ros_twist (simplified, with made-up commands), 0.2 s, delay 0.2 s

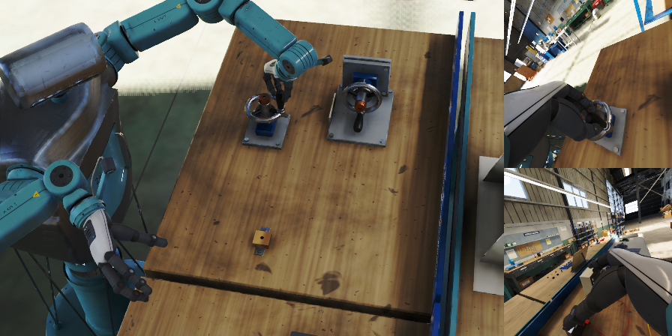R 452 -426 440, 87 -2 -49, 8 -98 18, 96, tips 15 -12 123, 21 106 124, 4 106 125. L 510 321 160, 0 0 -100, 76 -66 0, 20, tips 15 -27 124, 25 -62 126, 7 -63 126. Base. Camera 852 -1076 1507, -20 63 -75, 97 22 -7

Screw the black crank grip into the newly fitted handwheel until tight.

right_twist: {linear: {x: 0.000, y: 0.000, z: 0.000}, angular: {x: 0.00, y: 0.00, z: 0.00}}
right_gripper: {position: 0.096}
right_thumb: {thumb_x: 0.000, thumb_y: 0.000, thumb_z: 0.000}
right_index: {index_x: 0.000, index_y: 0.000, index_z: 0.000}
right_middle: {middle_x: 0.000, middle_y: 0.000, middle_z: 0.000}
left_twist: {linear: {x: 0.000, y: 0.000, z: 0.000}, angular: {x: 0.00, y: 0.00, z: -2.12}}
left_gripper: {position: 0.001}
left_thumb: {thumb_x: 0.001, thumb_y: -0.029, thumb_z: -0.011}
left_index: {index_x: -0.003, index_y: 0.012, index_z: -0.005}
left_middle: {middle_x: 0.001, middle_y: 0.011, middle_z: -0.004}
cmd_vel: {linear: {x: 0.000, y: 0.000}, angular: {z: 0.00}}
